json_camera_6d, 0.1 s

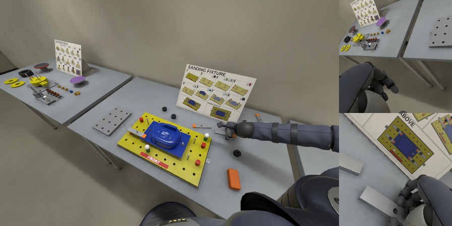R 345 133 706, 0 70 72, 30 -68 67, 10, tips 18 29 106, 18 64 107, 6 43 70, -10 40 62, -21 39 56. L -529 127 291, 0 70 72, 32 68 -66, 20, tips 15 -23 124, 15 -71 125, 6 -43 74, -10 -40 66, -21 -39 60. Base. Head -14 46. Camera 601, 0 -69 -72
{"right": {"position": [0.345, 0.133, 0.706], "rotation": [-0.955, -0.214, 0.206, 0.296, -0.685, 0.666], "gripper": 0.010, "thumb": [0.018, 0.029, 0.106], "index": [0.018, 0.064, 0.107], "middle": [0.006, 0.043, 0.070], "ring": [-0.010, 0.040, 0.062], "little": [-0.021, 0.039, 0.056]}, "left": {"position": [-0.529, 0.127, 0.291], "rotation": [0.947, -0.233, 0.223, 0.322, 0.679, -0.660], "gripper": 0.020, "thumb": [0.015, -0.023, 0.124], "index": [0.015, -0.071, 0.125], "middle": [0.006, -0.043, 0.074], "ring": [-0.010, -0.040, 0.066], "little": [-0.021, -0.039, 0.060]}, "base": [0.000, 0.000, 0.000], "head": [-0.239, 0.804]}

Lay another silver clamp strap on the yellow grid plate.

{"right": {"position": [0.332, 0.110, 0.685], "rotation": [-0.955, -0.214, 0.204, 0.296, -0.686, 0.665], "gripper": 0.000, "thumb": [0.018, 0.038, 0.103], "index": [0.020, 0.054, 0.104], "middle": [0.006, 0.043, 0.068], "ring": [-0.010, 0.040, 0.059], "little": [-0.021, 0.039, 0.054]}, "left": {"position": [-0.529, 0.128, 0.291], "rotation": [0.947, -0.233, 0.222, 0.322, 0.679, -0.660], "gripper": 0.020, "thumb": [0.015, -0.023, 0.124], "index": [0.015, -0.071, 0.125], "middle": [0.006, -0.044, 0.074], "ring": [-0.010, -0.040, 0.066], "little": [-0.021, -0.039, 0.060]}, "base": [0.000, 0.000, 0.000], "head": [-0.237, 0.805]}
